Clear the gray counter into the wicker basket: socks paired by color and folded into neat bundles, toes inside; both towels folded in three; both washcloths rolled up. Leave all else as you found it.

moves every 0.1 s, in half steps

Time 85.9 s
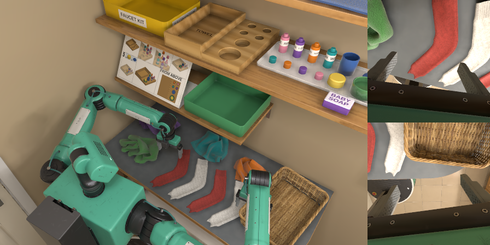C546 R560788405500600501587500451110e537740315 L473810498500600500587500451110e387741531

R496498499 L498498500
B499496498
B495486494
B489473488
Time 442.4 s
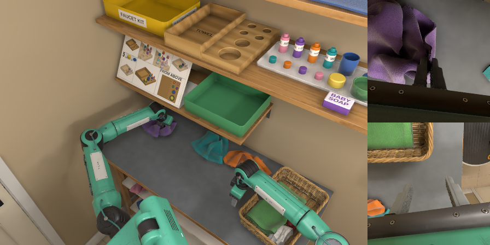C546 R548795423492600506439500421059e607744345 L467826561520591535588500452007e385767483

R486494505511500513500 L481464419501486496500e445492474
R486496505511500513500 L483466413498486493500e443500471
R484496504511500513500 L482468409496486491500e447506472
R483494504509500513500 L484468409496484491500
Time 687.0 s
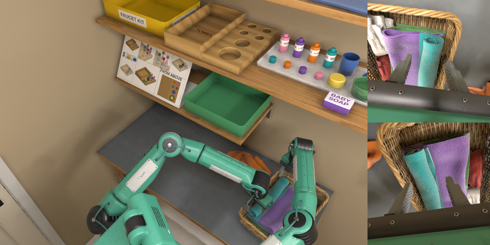C546 R610807454487599490563501423060e591754369 L572810422512599510437500577060e480731445

R493496496500504498500 L485496502500506500500
R491494494501506496500 L474494506500514502500
R490492491501508496500 L467492510497518503500
R488494489500510498500 L460492513497520505500
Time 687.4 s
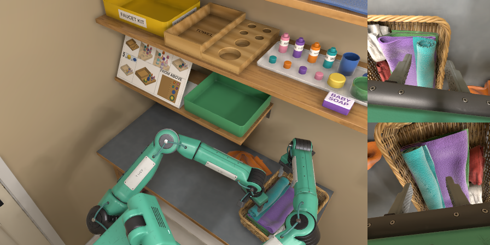C546 R609806453489599491559500419060e592752367 L567809423511599507445500584060e476730449

R489494487503514497500 L455494516498524508500
R485492484503514497500 L451494516498528508500
R484490482503516497500 L446492517496530507500
R482492483501516494500 L445492521496530507500
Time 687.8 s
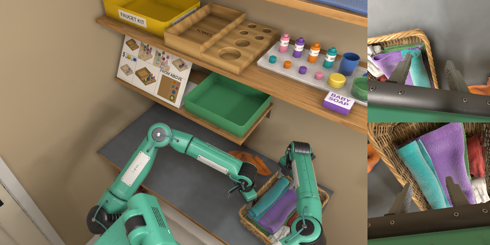C546 R606805449491599495549500413060e594750361 L556808427506600504464499593060e469730457

R482492483501516494500 L447496524496532509500e467506535
R480494481503518497500 L449498524496532509500
R481496479503520497500 L450498529498532508500
R478496480501518496500e501486480 L451498531501532504500
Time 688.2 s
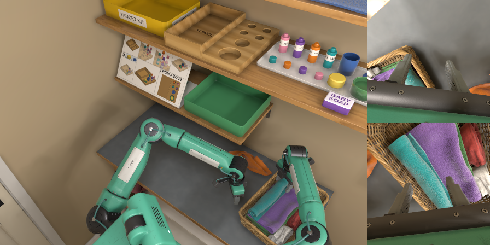C546 R603805445494600497537500407060e596747354 L545808433501600501488499599060e460731464

R474498481500520498500e500486484 L452500535504532501500
R472498481500522498500 L451502537506532500500
R470498480501522496500 L451504539507532498500
R468498482501522496500 L451506539507532498500
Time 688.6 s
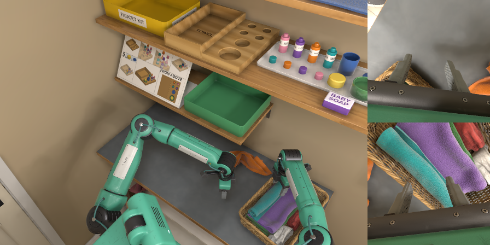C546 R597805441496600499523500403060e596743349 L536808440502600504510496599060e450732471

R465500483500520498500 L451508539506532500500
R463500483500520498500 L453508540506532500500
R463500483500522498500 L456510536506532500500e453510523
R463500483499522498500 L459510533506532500500e456510520
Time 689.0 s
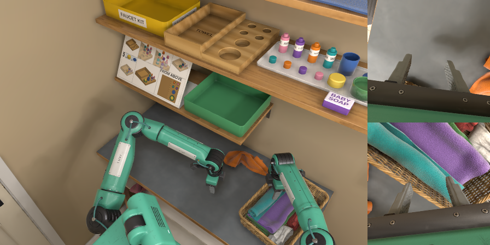C546 R590805438497600500507500400060e596740345 L526811449504600508534491593060e439734477

R463498483499522498500 L466510531507532498500e460514521
R463498484501522496500 L470510528505532497500e464516520
R463500484501522496500 L478512523506532500500
R463502483500520498500 L483512520508532500500
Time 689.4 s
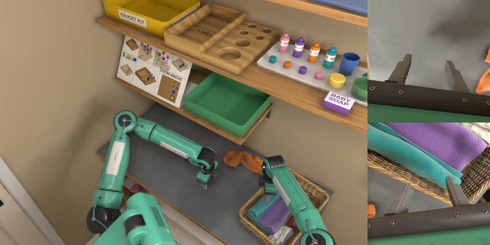C546 R581806434500600500488500401060e595737343 L520814456508599512559486579060e430737481

R463502483500518500500e492486498 L489510520510532500500
R465500485500518500500 L495510521510532500500
R462500486500518500500 L500512527510530500500
R463504484500518500500 L502514532512530501500
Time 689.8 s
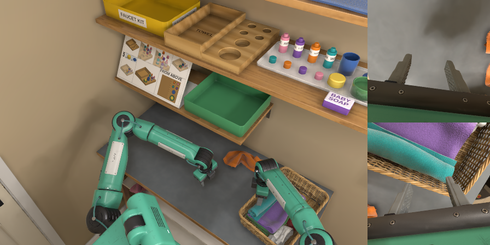C546 R574806431500600500476500403060e594733342 L519816460511598516574481564060e428740483

R463504484500518500500 L508514535512532501500
R462502486500518500500 L512512536512532501500
R462502488500518500500 L515514539512530501500
R462504486500518500500 L517514539512530501500e507512504
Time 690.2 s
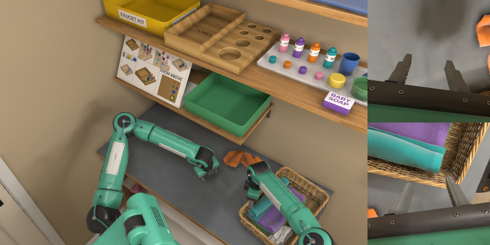C546 R565808428501600500461500408060e592731341 L522820470515596522589477540060e427743485

R462504486500516502500 L519516540510530500500e507512504
R464504489500514502500 L520514536510528500500
R469504490500514500500 L520512534510524500500
R473502491500514500500e488488507 L519510530508520500500
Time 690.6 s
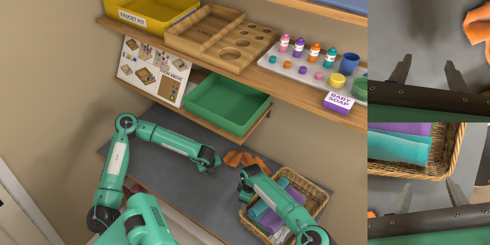C546 R559809426500600500451500413060e591729342 L527823478519595526595476519060e429745485

R477500492500510500500 L517508523506518500500
R481500495500508500500 L512508517506514501500
R488500497 L508502510504508501500
R495500497
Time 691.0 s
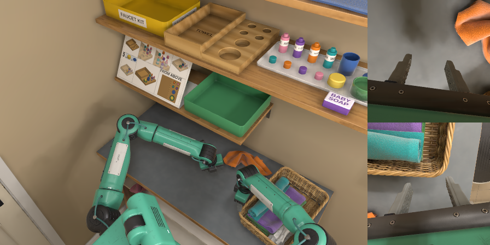C546 R555809425500600500446500416060e589727343 L529825482520594527597476510060e430748486

hold
hold
hold
hold
R500500500
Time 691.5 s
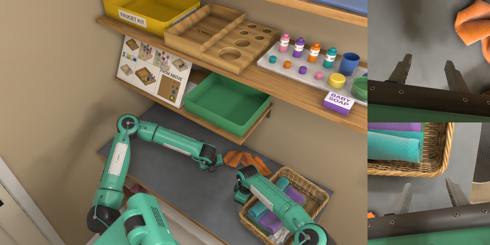C546 R555809425500600500446500416060e589727343 L529825481521594527597476510060e430747486

R502500500 L500498498
hold
hold
hold
L509500504504510501500
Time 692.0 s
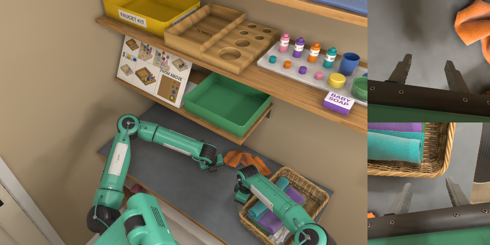C546 R556810425500600500446500416060e589727343 L529825481521594527597476510060e430748486

L522500512507518504500
L532500518509524506500
L536500521511530507500
L539502524513532505500
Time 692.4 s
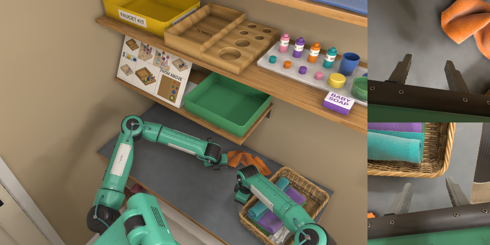C546 R556810425500600500446500416060e589727343 L535825485521593529598480494060e435749485

L538502528513530505500
L540504529513530507500e533510494
L540506531511532507500e534512494
L542510531511532507500
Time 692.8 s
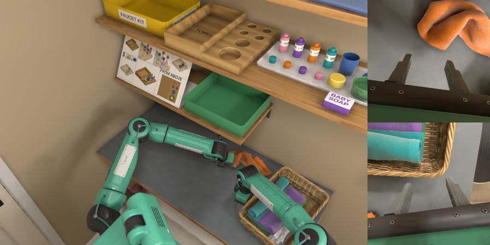C546 R556810425500600500446500416060e589727343 L544826491524592532594486469060e442751484

L539514534511530507500
L536516530511526507500
L529512526509520506500
L516508512505512503500
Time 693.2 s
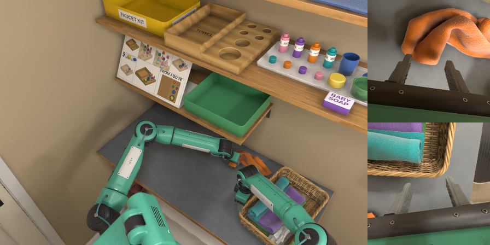C546 R556810425500600500446500416060e589727343 L554830499525591534585496447060e449756483

hold
L498496500
hold
L498498500
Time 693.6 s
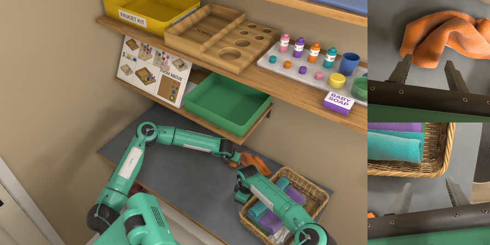C546 R556810425500600500446500416060e589727343 L554831500526591534584496446060e449756483

L498504500
L498508500
L498510500500500500497
L498510500
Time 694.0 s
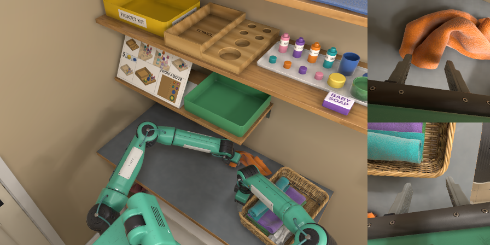C546 R556810425500600500446500416060e589727343 L554832500526591534584496446060e450757483

L498510500
L498508500
L498510500
L498510500
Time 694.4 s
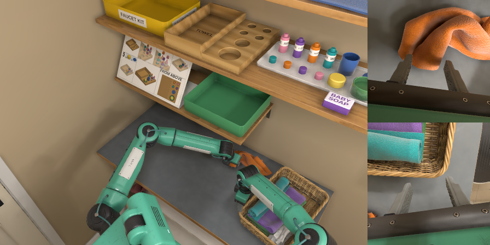C546 R556810425500600500446500416060e589727343 L554835500526591534584496446057e450758483

L498510500
L498508500
L499508498
L499508498
